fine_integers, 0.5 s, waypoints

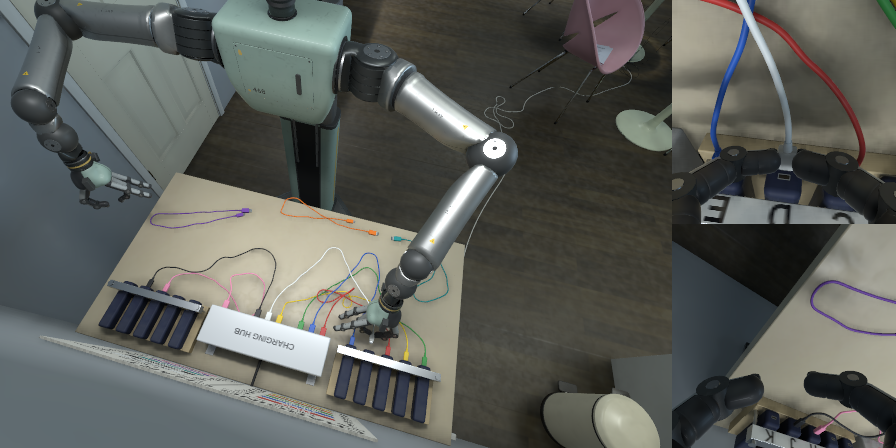R 466 -434 138, 19 16 -97, -65 76 0, 26, tips 0 -23 129, 23 101 130, 0 21 131, -23 100 131. L 609 412 43, 42 -8 -90, 2 100 -8, 7, tips 0 15 129, 23 -96 134, 0 -10 131, -23 -104 128. Base. Camera 768 305 966, -46 -8 -89, -26 96 5
46604,-43369,13789,-10008,27244,1211,2552,0,-2252,12911,2303,10130,13038,0,2070,13063,-2303,10012,13139,60886,41189,4281,14,27006,-1155,675,0,1462,12929,2303,-9619,13415,0,-983,13071,-2303,-10383,12803,0,0,0

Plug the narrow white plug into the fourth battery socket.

46610,-43428,13805,-10007,27241,1210,2552,0,-2230,12848,2303,10388,12779,0,2127,13081,-2303,10328,12833,62158,41139,4031,154,27059,-1076,0,0,-310,11614,2303,-9596,13432,0,1627,11033,-2303,-10565,12592,15,4,1
